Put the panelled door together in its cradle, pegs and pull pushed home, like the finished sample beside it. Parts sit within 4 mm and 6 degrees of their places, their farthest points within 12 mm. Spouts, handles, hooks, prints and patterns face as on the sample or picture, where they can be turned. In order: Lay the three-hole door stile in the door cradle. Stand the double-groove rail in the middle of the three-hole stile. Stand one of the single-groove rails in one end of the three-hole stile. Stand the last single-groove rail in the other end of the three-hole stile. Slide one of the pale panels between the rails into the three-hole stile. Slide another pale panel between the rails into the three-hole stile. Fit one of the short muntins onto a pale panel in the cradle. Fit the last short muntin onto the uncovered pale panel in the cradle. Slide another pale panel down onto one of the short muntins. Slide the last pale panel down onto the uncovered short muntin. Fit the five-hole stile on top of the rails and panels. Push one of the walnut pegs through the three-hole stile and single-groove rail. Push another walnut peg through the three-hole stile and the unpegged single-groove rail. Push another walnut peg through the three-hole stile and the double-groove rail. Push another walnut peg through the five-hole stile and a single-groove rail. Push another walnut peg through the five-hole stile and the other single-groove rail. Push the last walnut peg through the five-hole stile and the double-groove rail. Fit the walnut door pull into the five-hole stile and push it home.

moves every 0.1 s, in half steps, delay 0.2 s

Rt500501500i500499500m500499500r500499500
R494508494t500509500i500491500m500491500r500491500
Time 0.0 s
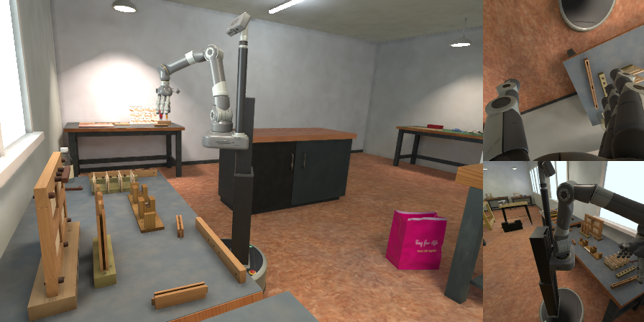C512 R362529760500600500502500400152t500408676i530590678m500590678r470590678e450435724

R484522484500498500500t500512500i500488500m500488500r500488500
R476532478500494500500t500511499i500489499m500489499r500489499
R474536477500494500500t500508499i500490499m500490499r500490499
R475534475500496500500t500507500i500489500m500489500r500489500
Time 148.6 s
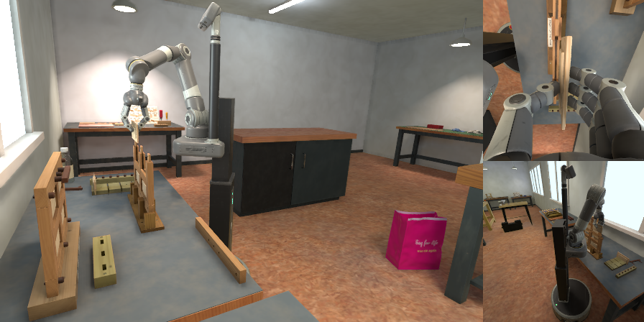C512 R371540592493600497413492451009t500483675i530515678m500516677r470516678e406443684

hold
hold
R511504506498502499500
R519510510496504500500t500519492i500488495r500489496
R518514510
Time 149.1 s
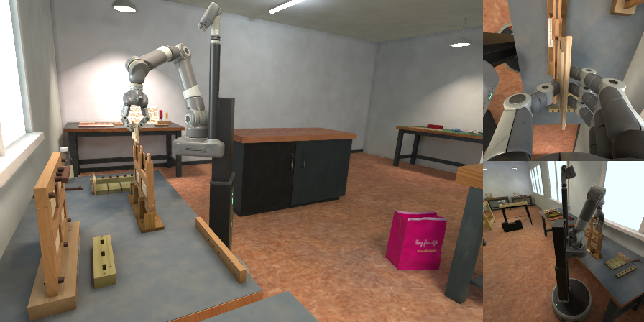C512 R371540592493600497413492451009t500483675i530515678m500516677r470516678e406443684

R509518505
R503522499
R500524500
R501526503
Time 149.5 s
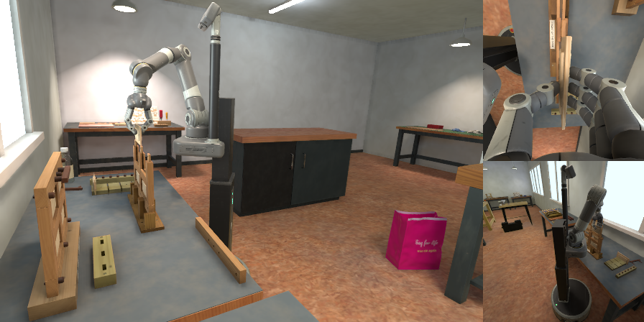C512 R374544593493600495412491453009t500483675i530515678m500516677r470516678e405444687

R502526501
R500524500
R500520500
R500518500
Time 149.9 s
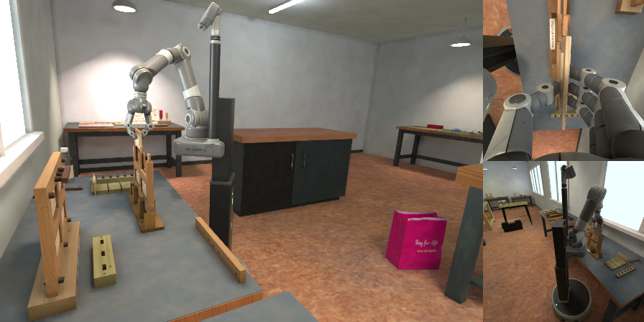C512 R374550593493600495412492453009t500483675i530515678m500516677r470516678e405443685

R500516500
R500510500
hold
hold
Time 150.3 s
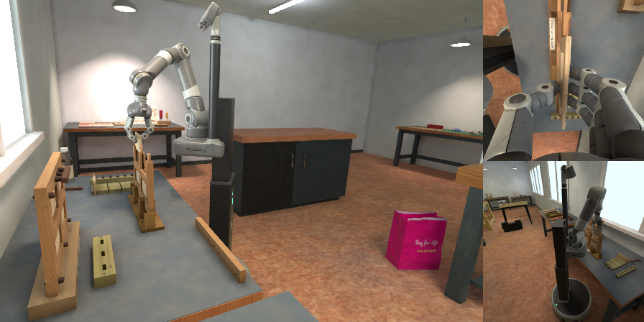C512 R374554593493600495412492453009t500483675i530515678m500516677r470516678e405443682

R499522502
R497548501
R497558501
R497556501
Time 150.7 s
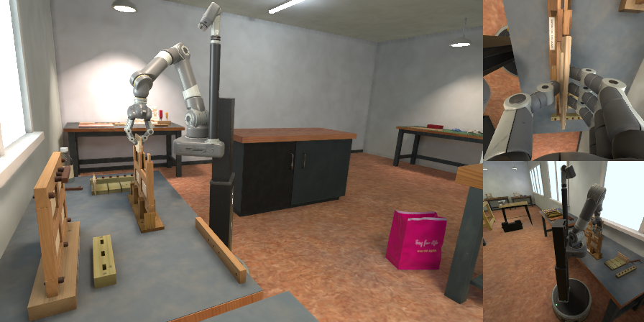C512 R374558594493600495412492453009t500483675i530515678m500516677r470516678e405443681

R499544502
R499528502498500499500
R499518502
R499514502500500500500
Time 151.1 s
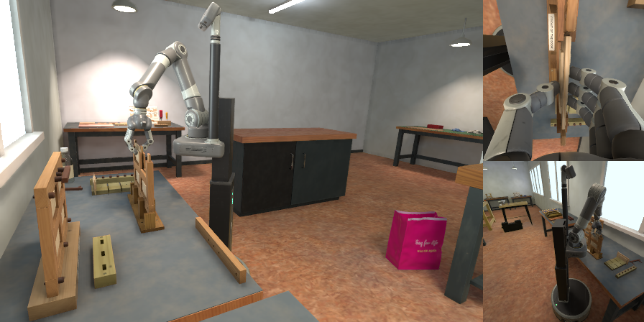C512 R374569594493600495412492453009t500483675i530515678m500516677r470516678e403442674

R500508500
hold
hold
Rt500514494i500491497m500493498r500491497
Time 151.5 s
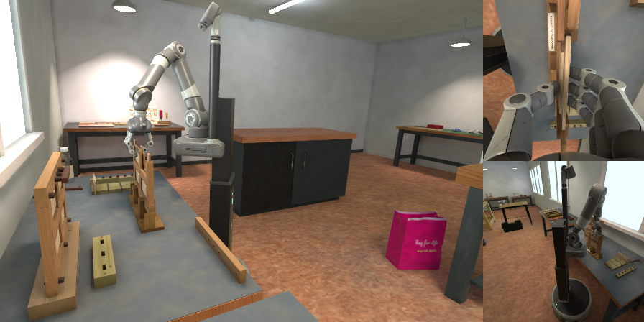C512 R373571594494600495412492453009t500483675i530515678m500516677r470516678e401443672

Rt500505498i500497499m500498499r500497499
R502498501t500499500i500501500m500501500r500501500
R502494501t500498500i500502500m500502500r500502500
R500476500t500497500i500503500m500503500r500503500
R500452500t500501500i500500499m500500499r500500499
R500434500t500496500i500505500m500504500r500504500
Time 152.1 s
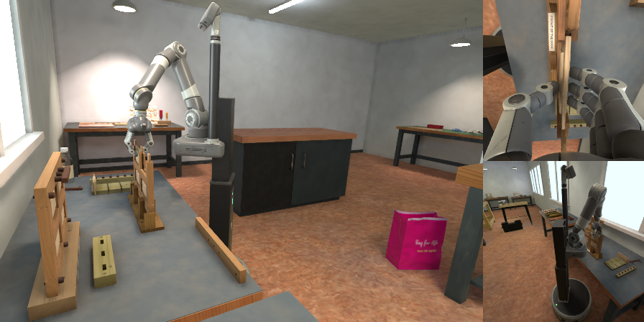C512 R374571594494600495412492453013t500481676i530517678m500517678r470518678e401443673

R497428501t500494500i500506500m500505500r500506500
R490442501i500506500m500506501
R478462499t500495500
R452484501i500502500
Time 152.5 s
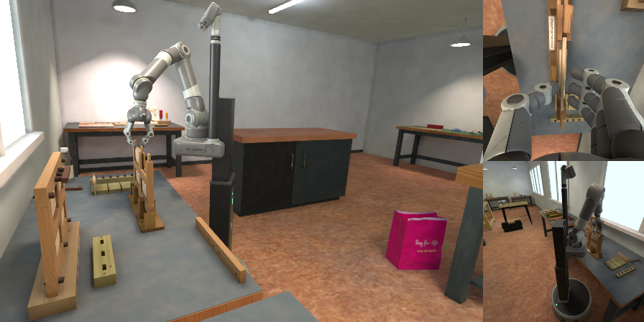C512 R373558594493600495412492453019t500478676i530521678m500521677r470521678e406442680

R429502505e474506486
R414518512e459512487
R406530522e451518494
R407538529e444524502
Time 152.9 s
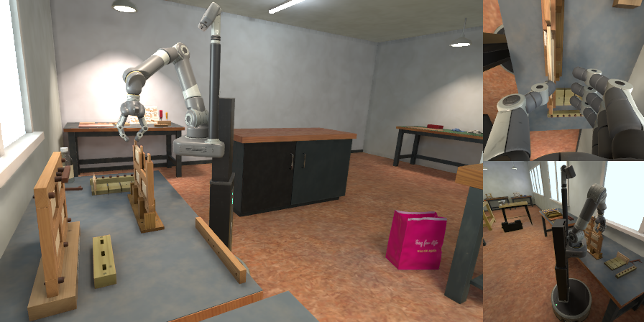C512 R363553594494600495412492453027t500474676i530524678m500524678r470524678e403443680

R413544535e443530508
R417552539e446534512
R423556542e447536514
R426558544502500501500e450536516
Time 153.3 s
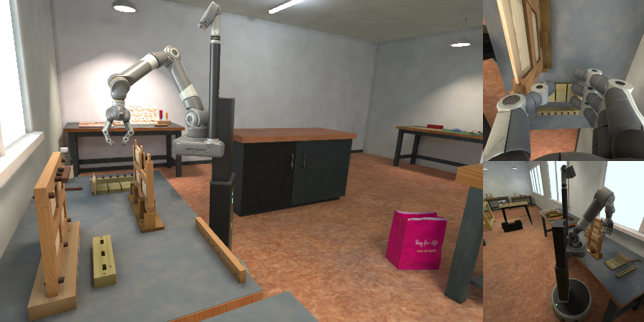C512 R343561600495600495412493453027t500473676i530524678m500524678r470524678e391448681

R430560546e452538517
R431562547
R431562547
R432564545
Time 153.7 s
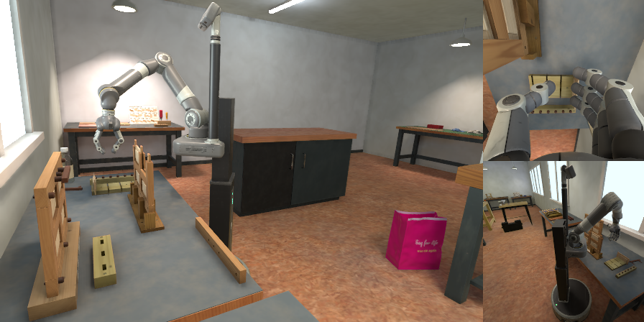C512 R328573609495600496412494453028t500473676i530524678m500524678r470524678e378457684

R434564546
R434564546
R434564546e459556521
R438564544
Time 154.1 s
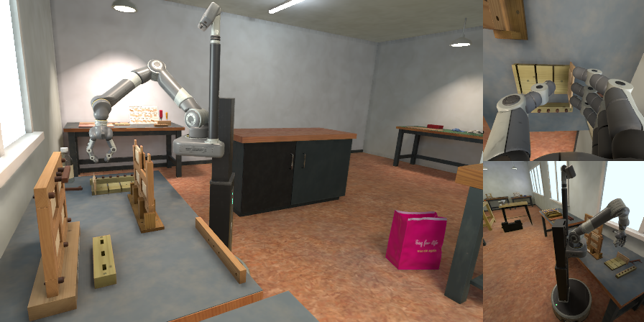C512 R311589621495600496412494452028t500473676i530524678m500524678r470524678e368467687

R445562538
R463550526
R479538514
R492520507
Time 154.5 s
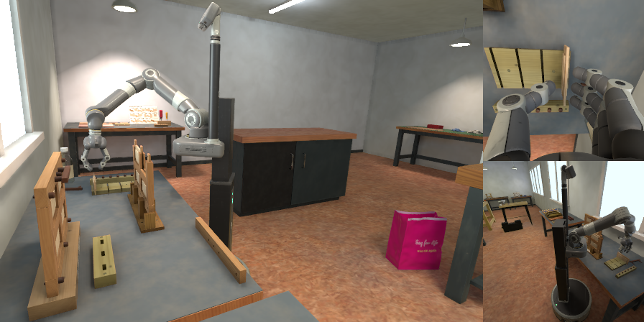C512 R297603630495600496412494453028t500473676i530524678m500524678r470524678e359480691

hold
R500498500
hold
R500504500
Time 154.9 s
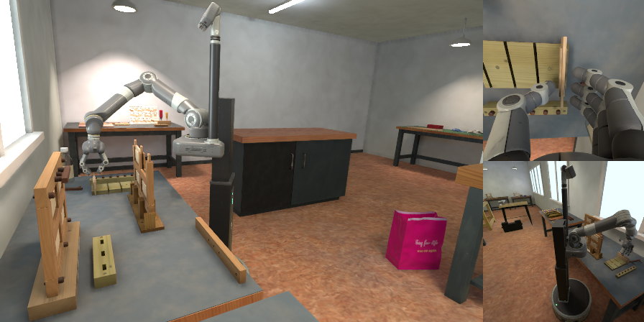C512 R295609632495600496412494453028t500473676i530524678m500524678r470524678e357483691

R501518498500498500500
R499534497502498501500
R498542499
R500544500t500504500i500496500m500496500r500497500e484528500
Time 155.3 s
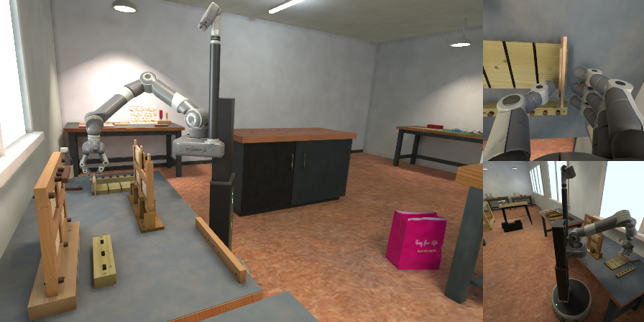C512 R295610632494600496412493452028t500473676i530524678m500524678r470524678e356484691

R502540501t500505500m500495500r500496500
R500532500t500505500i500495500r500496500
R498518499t500505500i500495500m500495500r500496500
R500506500t500505500i500495500m500495500r500496500
